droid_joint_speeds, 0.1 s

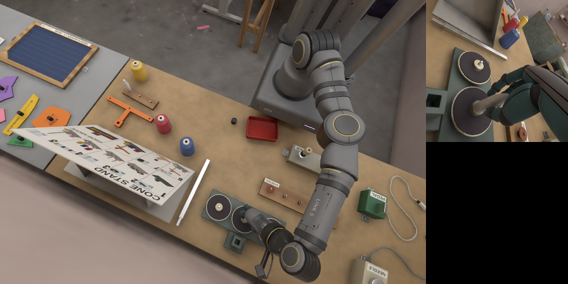R joints -34 88 -77 42 46 101 117, 553 25 78, -1 1 -100, -57 -82 0, 10, tips 9 28 103, 21 54 105, 2 49 104. Torso joints 572. Base. Camera 620 -101 761, -35 -10 -93, -40 91 5

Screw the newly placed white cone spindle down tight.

[-0.12, -0.02, -0.01, 0.19, -0.04, -0.14, -0.18, 0.83, 0.002, -0.014, -0.001, 0.002, 0.022, 0.001, -0.002, 0.018, -0.001, 0.000, 0.000, 0.000, 0.00]
